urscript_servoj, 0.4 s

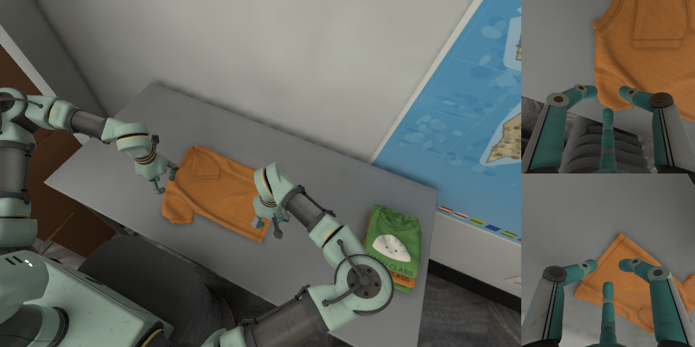R joints 111 43 -109 111 -108 95 118, 469 -208 112, 4 1 -100, -14 99 1, 37, tips 0 -27 147, 23 13 147, -23 13 147. L joints 113 38 -108 120 -107 92 18, 431 156 116, 5 -1 -100, 84 -54 5, 37, tips 0 27 147, 23 -13 147, -23 -14 147. Torso joints 209. Base. Camera 153 -308 888, 49 21 -85, 43 -90 3
servoj([1.9345, 0.7569, -1.8948, 1.9405, -1.8841, 1.6604, 2.0548]) # right
rq_move(188) # right
set_thumb([0.000, -0.027, 0.147]) # right
set_index([0.023, 0.013, 0.147]) # right
set_middle([-0.023, 0.013, 0.147]) # right
servoj([1.9676, 0.6660, -1.8874, 2.0885, -1.8593, 1.5988, 0.3155]) # left
rq_move(188) # left
set_thumb([0.000, 0.027, 0.147]) # left
set_index([0.023, -0.013, 0.147]) # left
set_middle([-0.023, -0.014, 0.147]) # left
set_torso([0.209])
set_base([0.000, 0.000, 0.0000])

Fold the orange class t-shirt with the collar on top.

servoj([1.8336, 0.8089, -1.9158, 2.0896, -1.9718, 1.5690, 2.1253]) # right
rq_move(189) # right
set_index([0.024, 0.014, 0.147]) # right
set_middle([-0.023, 0.013, 0.146]) # right
servoj([1.8475, 0.6556, -1.9054, 2.3144, -2.0137, 1.5260, 0.5854]) # left
set_index([0.024, -0.013, 0.147]) # left
set_base([0.000, 0.000, -0.0005])
